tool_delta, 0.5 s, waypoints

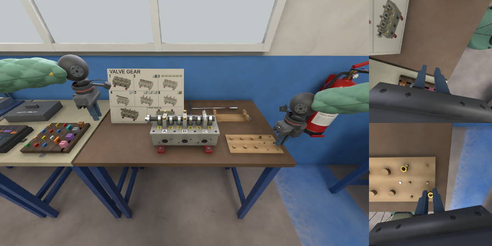R 444 494 456, -1 100 0, 98 0 21, 12. L -389 380 511, 0 100 0, 9 0 -100, 21. Base. Head 0 39. Camera 532, 0 64 77, 100 0 0

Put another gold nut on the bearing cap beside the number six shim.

R570358428500499435488 L500500500 B500500500
